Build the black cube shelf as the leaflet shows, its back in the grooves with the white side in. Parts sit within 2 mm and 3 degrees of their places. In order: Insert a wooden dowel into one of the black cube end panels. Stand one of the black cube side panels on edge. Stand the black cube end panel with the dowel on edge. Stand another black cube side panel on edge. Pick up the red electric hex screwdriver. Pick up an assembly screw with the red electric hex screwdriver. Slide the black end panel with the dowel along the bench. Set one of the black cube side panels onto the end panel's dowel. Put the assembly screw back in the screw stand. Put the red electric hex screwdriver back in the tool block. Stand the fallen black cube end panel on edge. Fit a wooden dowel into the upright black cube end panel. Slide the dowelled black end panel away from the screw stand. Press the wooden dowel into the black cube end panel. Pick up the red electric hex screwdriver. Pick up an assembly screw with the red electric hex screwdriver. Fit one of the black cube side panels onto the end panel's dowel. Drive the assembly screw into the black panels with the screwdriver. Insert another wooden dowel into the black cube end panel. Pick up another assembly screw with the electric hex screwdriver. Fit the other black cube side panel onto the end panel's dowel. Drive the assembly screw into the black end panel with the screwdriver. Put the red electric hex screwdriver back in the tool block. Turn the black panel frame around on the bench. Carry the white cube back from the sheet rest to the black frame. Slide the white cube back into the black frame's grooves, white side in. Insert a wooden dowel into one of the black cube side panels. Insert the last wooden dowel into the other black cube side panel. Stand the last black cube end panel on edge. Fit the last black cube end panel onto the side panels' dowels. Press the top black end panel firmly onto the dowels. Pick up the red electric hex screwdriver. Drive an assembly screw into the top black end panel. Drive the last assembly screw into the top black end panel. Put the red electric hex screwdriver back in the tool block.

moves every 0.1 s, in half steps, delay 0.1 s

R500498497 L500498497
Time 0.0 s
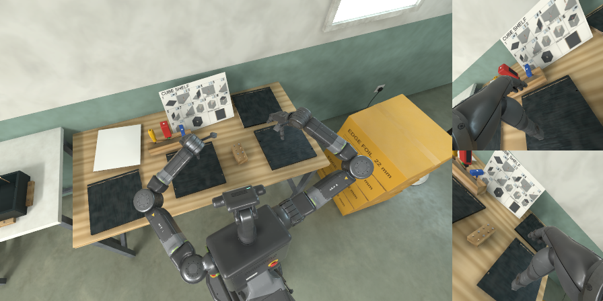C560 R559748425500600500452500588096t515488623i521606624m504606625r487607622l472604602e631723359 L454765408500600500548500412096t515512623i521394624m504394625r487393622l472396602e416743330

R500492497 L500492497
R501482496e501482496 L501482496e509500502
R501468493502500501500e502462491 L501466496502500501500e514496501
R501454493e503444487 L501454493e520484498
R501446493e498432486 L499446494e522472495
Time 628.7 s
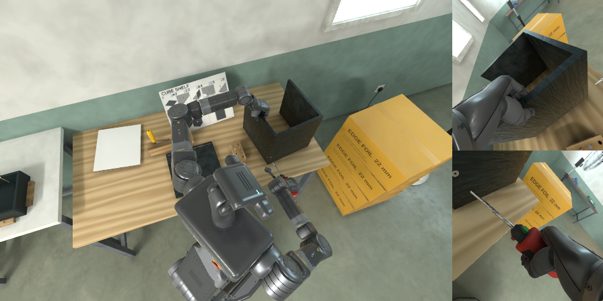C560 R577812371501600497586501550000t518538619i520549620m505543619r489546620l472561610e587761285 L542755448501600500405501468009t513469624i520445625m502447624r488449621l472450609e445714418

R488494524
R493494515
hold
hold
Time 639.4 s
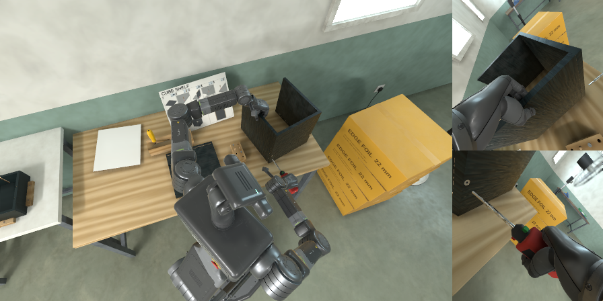C560 R580811376513599504583487554000t518540619i520552622m505543619r488546620l472559609e586760288 L542755449500600499405500467009t514469624i520444625m502447624r488450621l473449608e445714418

Rr500499499
Rr501496498
hold
hold
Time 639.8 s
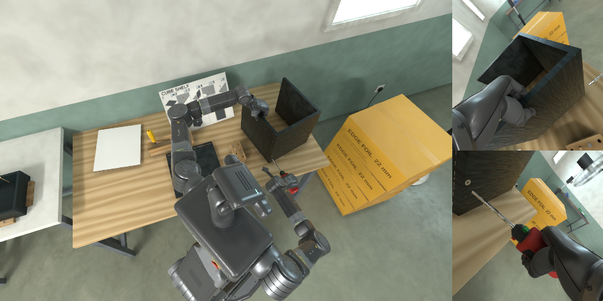C560 R580811376513599504583487554000t518540619i520552622m505543619r488546619l471560609e586760288 L542755449500600499405500467009t514469624i520444626m502447624r488450621l473449608e445714418

hold
hold
hold
Rr500499500
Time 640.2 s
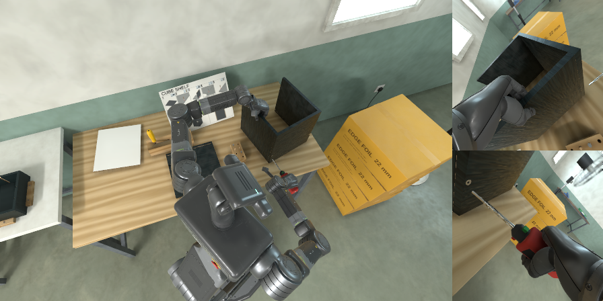C560 R580811376513599504583487554000t518540619i520552622m505543619r489545619l471560609e586760288 L542755449500600499406500467009t515469624i520444626m502447624r488450621l473449608e445714418

hold
hold
hold
Lt504453473
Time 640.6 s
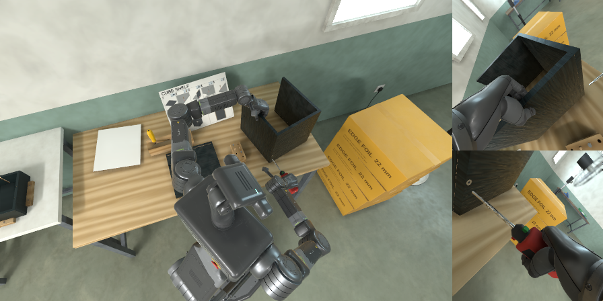C560 R580811376513599504583487554000t518540619i520552622m505543619r488546620l471560609e586760288 L542755449500600499406500467009t515469624i520444626m502447624r488450621l473449608e445714418

hold
hold
hold
hold
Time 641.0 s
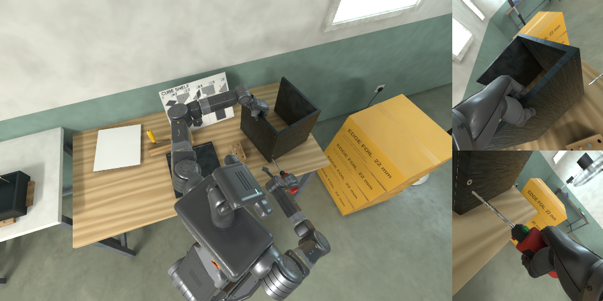C560 R580811376513599504583487554000t518540619i520552622m505543619r488546620l471560609e586760288 L542755449500600499406500467009t515469624i520444626m502447624r488450621l473449608e445714418

hold
hold
hold
Lt503453473
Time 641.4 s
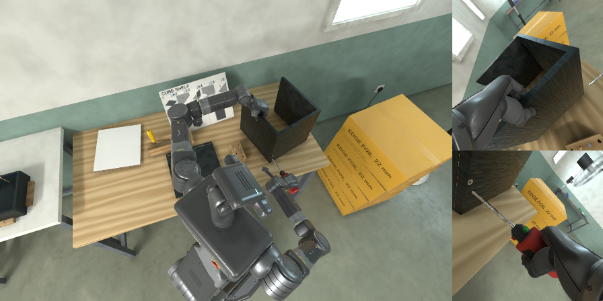C560 R580811376513599504583487554000t518540619i520552622m505543619r488546620l471560609e586760288 L542755449500600499406500467009t515469624i520444626m502447624r488450621l473449608e445714418

Rt500527487r500499500l501497499
hold
hold
Rt500527486r500500499l500498500
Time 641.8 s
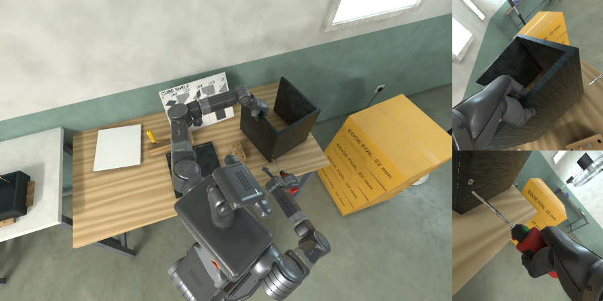C560 R580811376513599504583487554000t517539619i520552622m505543619r488547620l472559609e586760288 L542755449500600499406500467009t514469624i520444626m502447624r488450621l473449608e445714418

hold
Rr500499499
Rr501497499
Lt502453473i499528485r501503499
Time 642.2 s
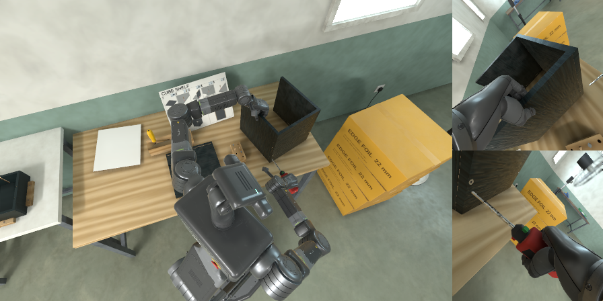C560 R580811376513599504583487554000t517540619i520552622m505543619r488547619l471560609e586760288 L542755449500600499406500467009t515469624i520444626m502448624r488451621l473449608e445714418

hold
hold
hold
hold
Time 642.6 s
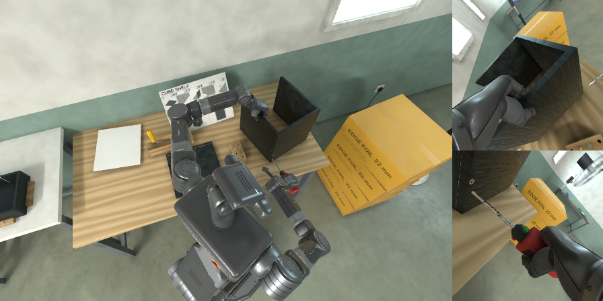C560 R580811376513599504583487554000t517539619i520552622m505543619r489546619l471560609e586760288 L542755449500600499406500467009t515469624i520444626m502448624r488451621l473449608e445714418

hold
hold
hold
hold
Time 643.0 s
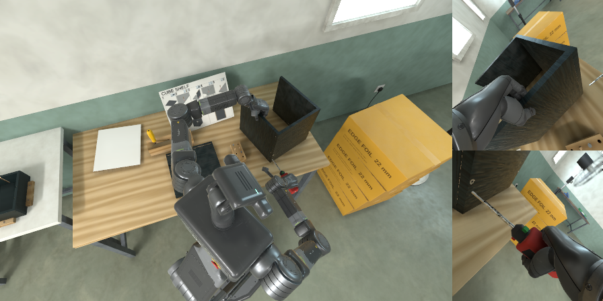C560 R580811376513599504583487554000t517539619i520552622m505543619r489546619l471560609e586760288 L542755449500600499406500467009t515469624i520444626m502448624r488451621l473449608e445714418

L500492497500500500500t501453473
hold
L501492496
hold
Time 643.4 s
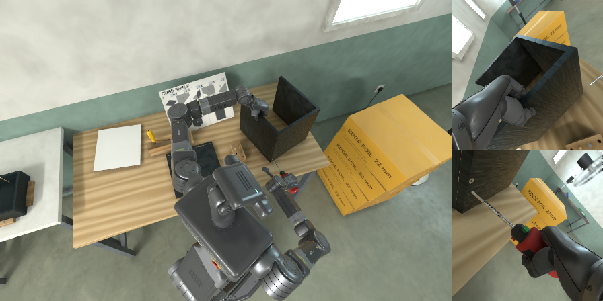C560 R580811376513599504583487554000t517539619i520552622m505543619r489546619l471560609e586760288 L542755449500600499406500466009t514469624i520444626m502448624r488451621l473449608e445714418

hold
L500492497500500500500
hold
L501492496
hold
L502496494t500455476i499526487m502510495r500502499
